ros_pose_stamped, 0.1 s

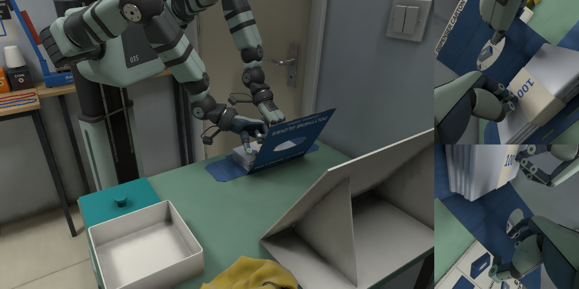R 596 -74 94, 77 -43 -47, 48 88 -1, 27, tips 13 13 92, 13 66 92, 5 38 52, -8 37 47. L 547 76 47, 14 -6 -99, -87 48 -15, 0, tips 11 -36 101, 19 -40 105, 3 -40 104, -10 -42 102. Base. Camera 894 -732 516, -49 72 -48, 84 55 -4
right_pose: {position: {x: 0.5957, y: -0.0741, z: 0.0942}, orientation: {x: 0.211, y: 0.830, z: -0.132, w: 0.499}}
right_gripper: {position: 0.0266}
right_thumb: {thumb_x: 0.0131, thumb_y: 0.0127, thumb_z: 0.0915}
right_index: {index_x: 0.0130, index_y: 0.0660, index_z: 0.0919}
right_middle: {middle_x: 0.0050, middle_y: 0.0378, middle_z: 0.0525}
right_ring: {ring_x: -0.0083, ring_y: 0.0365, ring_z: 0.0471}
left_pose: {position: {x: 0.5473, y: 0.0757, z: 0.0468}, orientation: {x: -0.508, y: 0.858, z: -0.060, w: 0.045}}
left_gripper: {position: 0.0000}
left_thumb: {thumb_x: 0.0112, thumb_y: -0.0360, thumb_z: 0.1010}
left_index: {index_x: 0.0190, index_y: -0.0404, index_z: 0.1050}
left_middle: {middle_x: 0.0028, middle_y: -0.0397, middle_z: 0.1042}
left_ring: {ring_x: -0.0104, ring_y: -0.0423, ring_z: 0.1023}
base: {forward: 0.0000, left: 0.0000, turn_left: 0.000}

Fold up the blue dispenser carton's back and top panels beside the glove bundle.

right_pose: {position: {x: 0.6000, y: -0.0762, z: 0.0908}, orientation: {x: 0.214, y: 0.841, z: -0.125, w: 0.480}}
right_gripper: {position: 0.0113}
right_thumb: {thumb_x: 0.0158, thumb_y: 0.0242, thumb_z: 0.0884}
right_index: {index_x: 0.0144, index_y: 0.0546, index_z: 0.0884}
right_middle: {middle_x: 0.0050, middle_y: 0.0378, middle_z: 0.0524}
right_ring: {ring_x: -0.0083, ring_y: 0.0361, ring_z: 0.0470}
left_pose: {position: {x: 0.5450, y: 0.0762, z: 0.0401}, orientation: {x: -0.508, y: 0.859, z: -0.056, w: 0.041}}
left_thumb: {thumb_x: 0.0105, thumb_y: -0.0359, thumb_z: 0.1016}
left_index: {index_x: 0.0189, index_y: -0.0406, index_z: 0.1049}
left_middle: {middle_x: 0.0023, middle_y: -0.0421, middle_z: 0.1060}
left_ring: {ring_x: -0.0103, ring_y: -0.0428, ring_z: 0.1023}
base: {forward: 0.0000, left: 0.0001, turn_left: 0.000}
